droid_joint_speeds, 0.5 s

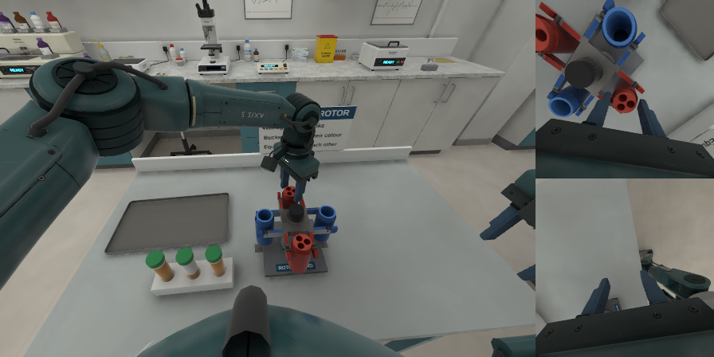R joints 103 104 -81 138 -76 106 -55, 240 -384 233, 0 0 -100, -100 -1 0, 53. L joints 103 -7 -111 66 -68 75 6, 477 -92 148, 1 0 -100, 88 47 1, 47. Torso joints 447. Base. Camera 113 -6 522, 74 -5 -67, -7 -100 0

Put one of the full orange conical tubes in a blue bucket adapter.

[0.00, 0.00, 0.00, 0.00, 0.00, 0.00, 0.00, 0.52, 0.16, 0.14, 0.09, 0.21, 0.06, 0.09, 0.06, 0.57, 0.000, 0.000, 0.000, 0.000]
